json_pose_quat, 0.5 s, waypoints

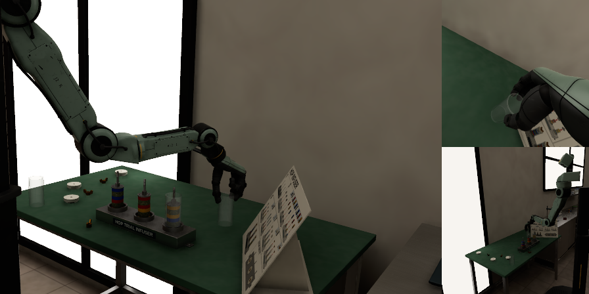R 597 -420 130, 1 0 -100, 82 -57 1, 47, tips 20 20 149, 31 87 150, 8 86 150, -14 49 72. Base. Camera -893 -818 660, 94 27 -23, 29 -96 5
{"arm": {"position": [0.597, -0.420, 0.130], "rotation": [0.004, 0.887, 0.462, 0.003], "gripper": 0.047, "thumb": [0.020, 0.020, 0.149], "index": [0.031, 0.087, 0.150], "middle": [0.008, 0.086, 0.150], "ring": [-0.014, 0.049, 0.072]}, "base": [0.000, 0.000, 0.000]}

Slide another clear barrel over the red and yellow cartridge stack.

{"arm": {"position": [0.597, -0.420, 0.152], "rotation": [-0.002, 0.887, 0.462, 0.001], "gripper": 0.033, "thumb": [0.021, 0.036, 0.147], "index": [0.030, 0.079, 0.149], "middle": [0.008, 0.078, 0.148], "ring": [-0.014, 0.050, 0.068]}}
